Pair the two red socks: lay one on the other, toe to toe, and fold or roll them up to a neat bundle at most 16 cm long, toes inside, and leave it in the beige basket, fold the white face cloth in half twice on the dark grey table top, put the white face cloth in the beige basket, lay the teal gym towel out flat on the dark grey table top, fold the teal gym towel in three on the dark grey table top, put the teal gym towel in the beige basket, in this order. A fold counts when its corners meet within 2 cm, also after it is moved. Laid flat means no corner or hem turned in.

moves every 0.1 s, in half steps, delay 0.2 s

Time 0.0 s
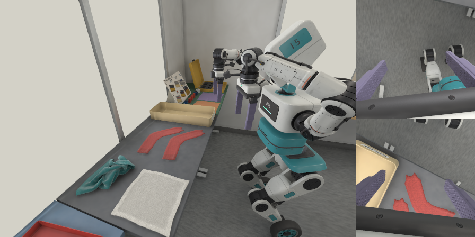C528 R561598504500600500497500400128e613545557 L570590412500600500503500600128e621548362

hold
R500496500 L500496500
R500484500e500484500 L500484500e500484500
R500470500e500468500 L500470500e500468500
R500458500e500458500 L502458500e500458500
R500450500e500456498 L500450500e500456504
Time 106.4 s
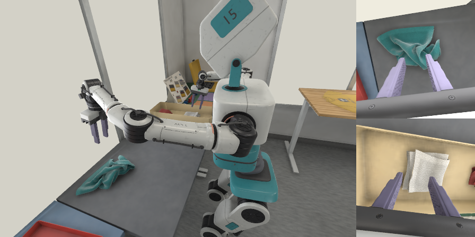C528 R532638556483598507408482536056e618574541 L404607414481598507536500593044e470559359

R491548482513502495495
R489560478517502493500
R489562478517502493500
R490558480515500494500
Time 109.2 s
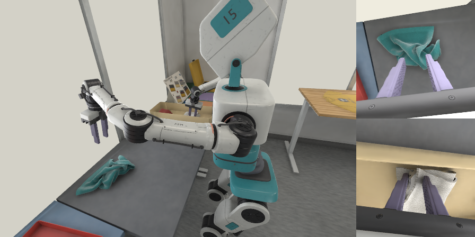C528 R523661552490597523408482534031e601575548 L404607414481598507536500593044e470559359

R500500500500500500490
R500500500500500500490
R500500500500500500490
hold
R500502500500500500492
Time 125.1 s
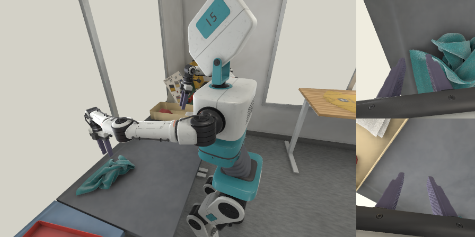C528 R503619519475597495521500402050e586571553 L390654439503600498589497454044e445582392

L500536500500500500470
L504520495499500498500
L507506493498500497466
L511504495498500497500
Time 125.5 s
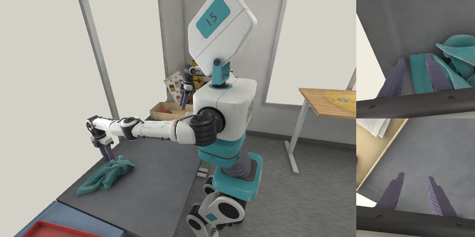C528 R503619519475597495521500402050e586571553 L390666439506600497588493453034e449587401

L513504494497500495500
L514504492497500495500
L515504494497500495500
L510504493
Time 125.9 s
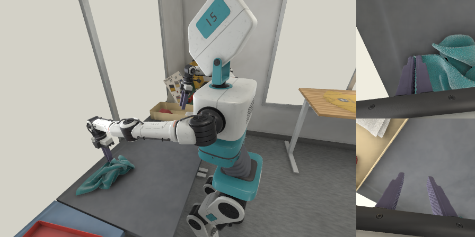C528 R503619519475597495521500402050e586571553 L392666437509600496588490453004e449587401

L507502495
L505490497
L507478495
L507470495
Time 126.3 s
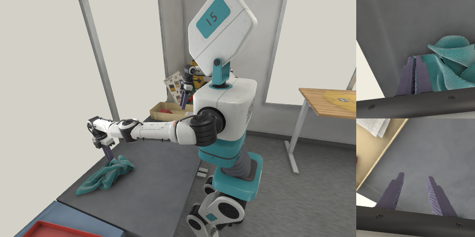C528 R503619519475597495521500402050e586571553 L394666437510599494588488453004e448588398

L507474495
L505484497
hold
hold
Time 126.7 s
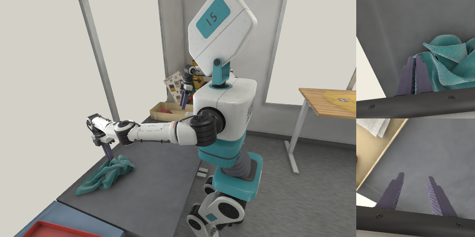C528 R503619519475597495521500402050e586571553 L395660436510599494588488454004e446585392

hold
R498502497498506501500 L508472504501498502500e493480473
R497502492494512502500 L518442505503494505500e486466442
R495502489492514503500 L527416503505492507500e486458434
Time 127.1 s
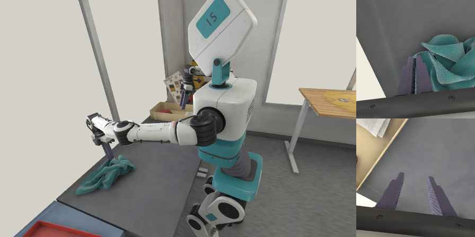C528 R503619519475597495521500402050e586571553 L395660435511599494588488454004e446585392

R494504487492516503500 L531402505506492508500
R492506486492518503500 L533398506503492508500
R494504487491518504500 L539398507503490508500
R493504490491516504500 L546400509503488505500
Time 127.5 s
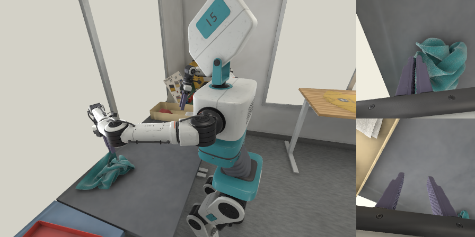C528 R502620517473596493511495401050e586571553 L400643437505600498590495458004e443577378

R493504490492516503500 L553400509501486502500
R495502489493514500500 L557402511500484500500e505454494
R496502491493512500500 L561404513499482498500e507448503
R494502492494512502500 L562404512499482498500e512430504
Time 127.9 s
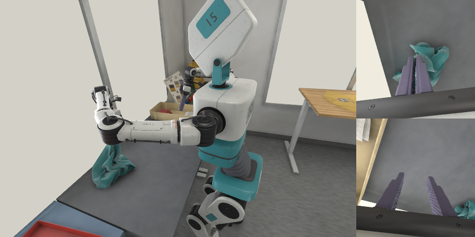C528 R500621514469595490498489401050e587572553 L410621438500600500594500466004e443568372

R496504491494512502500 L562404512499484498500e520416503
R495504489494512502500 L561402511500482500500e525414504
R494504487490516500500 L559400510502480499500e531416505
R486508476481530491500 L546400509504478499500e537418504
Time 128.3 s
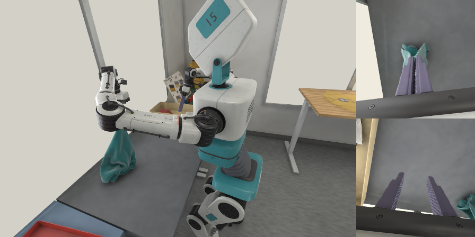C528 R499621512468594489489484402050e587572553 L424600441500600500598500478004e446553372

R479512463473544482500 L529400506507476500500e536428502
R474516457466554480500 L512408504508476501500e530448504
R474516452462558480500 L503414500510476503500e528454502
R473516451457562484500 L500416500508476504500e534452503
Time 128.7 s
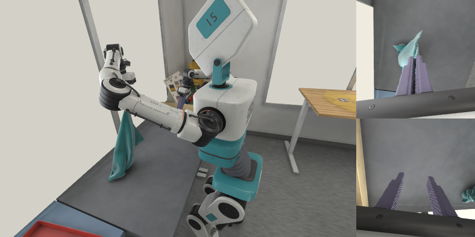C528 R496623507471594483466473410050e581573553 L434578443499600503600501494004e453536373

R473516451456564489500 L500416500508476504500e532456507
R474516452455566495500 L500418500508476504500e530464511
R472514454454566501500 L500418500509474506500e536460514
R472516454456568507500 L500418500507474507500e543458516
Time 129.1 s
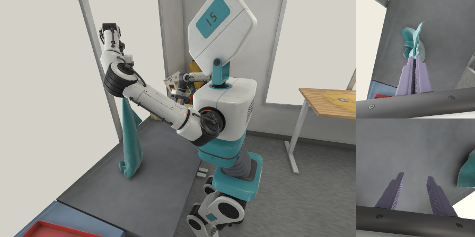C528 R490627496471590467427457446050e576576553 L434559443496600509599503512004e460526374

R474516452455570509500 L500418500507476507500e541462523
R475514454457566508500 L498428501507476507500e536470526
R476512458459560507500 L497440500506474505500
R478510459458550503500 L499452498506474505500
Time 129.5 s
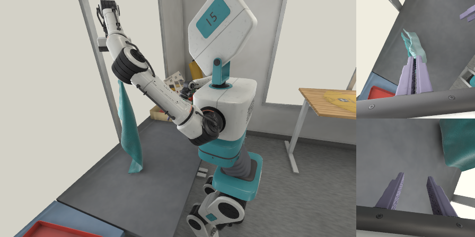C528 R484630486449576459416446505050e582581553 L434541443490598514595506531004e468517378

R481510462459540497500 L500466500505472507500
R484510470461532493500 L500480500503476505500
R486508476465526493500 L498490501502482503500
R488506479471520494500 L498500501501488502500
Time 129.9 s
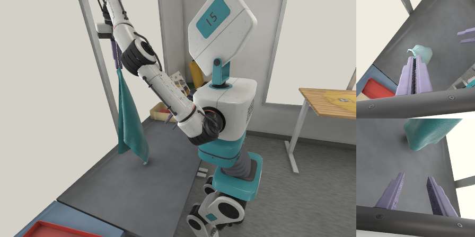C528 R480633477433563461428454551050e582589552 L434530443482597516587508549004e474513382

R488506484477516494500 L500504500499492498500
R490506485479514495500 L500508500498496497500
R494506487481512494500 L500512500496498498500e503498500
R494504487482510495500 L500514500496498498500e504498499
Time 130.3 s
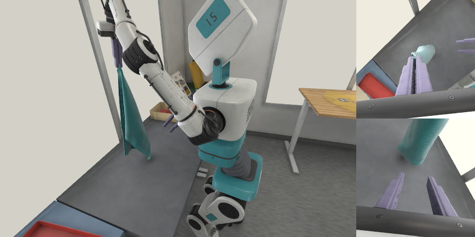C528 R477634472429557459436472571050e580596551 L434529443480597514581508558004e474513383

R494502487483510497500 L502512499498500497500
R495504489483510497500 L500512500498500497500
R493504490483508497500 L500512500496500498500
R492504489484508499500 L500512500496498498500
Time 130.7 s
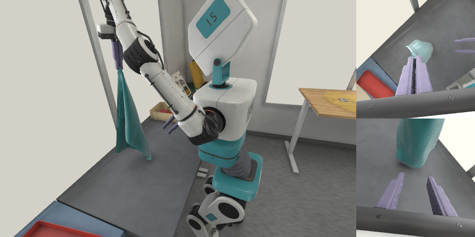C528 R475635469427553457442486580050e580601549 L434532443482598512581508558004e474513383

R494504487484508502500 L500514500497498495500
R495504489487508502500 L500514500e500498503
R496504491490506502500 L500510500498500497500
R498500494492504503500
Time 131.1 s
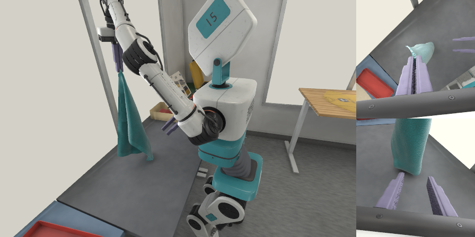C528 R474636467425549455446496584050e580605547 L434535443484598509581507558004e473514384

R499500498 L500502500
hold
L500500500
hold
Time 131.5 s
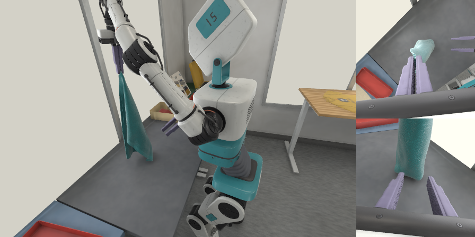C528 R473637466423545455449500586050e581608546 L434536443486599508581507558004e474514384

hold
hold
hold
hold
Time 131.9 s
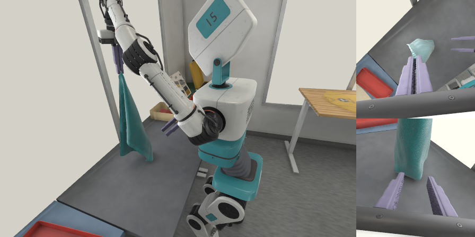C528 R473637466423545455449500586050e581608546 L434536443486599508581507558004e474514384

hold
hold
hold
hold
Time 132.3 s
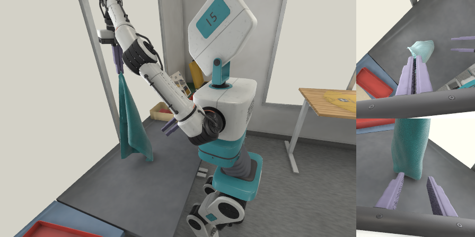C528 R473637466423545455449500586050e581608546 L434536443486599508581507558004e474514384

hold
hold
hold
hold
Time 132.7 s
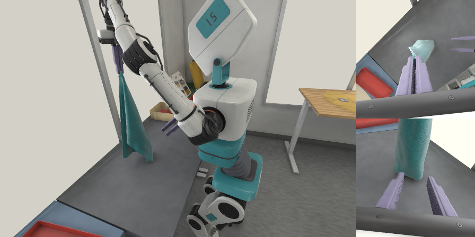C528 R473637466423545455449500586050e581608546 L434536443486599508581507558004e474514384

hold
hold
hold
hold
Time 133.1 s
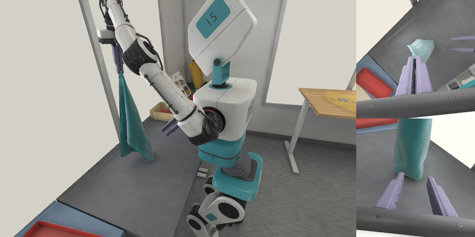C528 R473637466423545455449500586050e581608546 L434536443486599508581507558004e474514384

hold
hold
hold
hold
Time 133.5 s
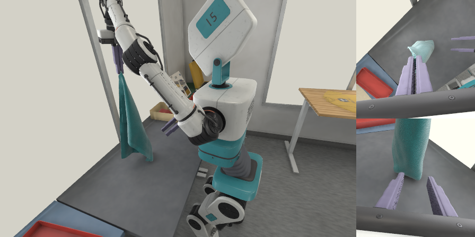C528 R473637466423545455449500586050e581608546 L434536443486599508581507558004e474514384

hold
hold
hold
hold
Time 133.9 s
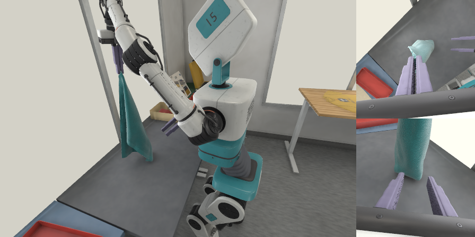C528 R473637466423545455449500586050e581608546 L434536443486599508581507558004e474514384

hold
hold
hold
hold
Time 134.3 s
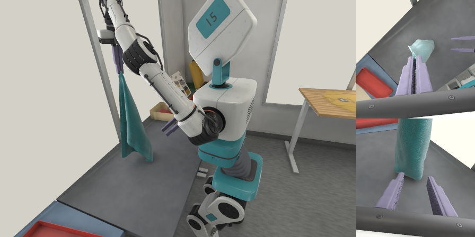C528 R473637466423545455449500586050e581608546 L434536443486599508581507558004e474514384

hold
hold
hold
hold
